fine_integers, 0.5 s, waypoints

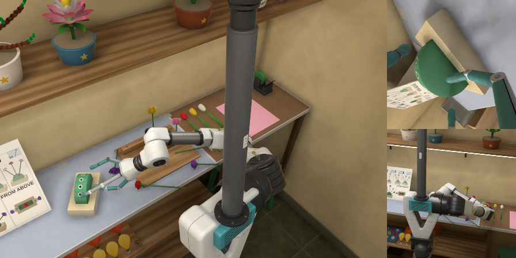R 546 132 67, 47 66 -58, -88 37 -29, 103, tips 0 -82 201, -7 1 189, -73 43 200. Base. Camera -251 414 1152, 51 -50 -70, -66 -75 5
54582,13158,6735,-13557,17458,3273,10290,0,-8152,20070,-731,68,18861,-7319,4260,19970,0,0,0

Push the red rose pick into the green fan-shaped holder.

53227,11404,10204,-13959,18331,2716,10947,0,-8514,19990,-1143,-662,18640,-7332,4313,19941,5,48,-1
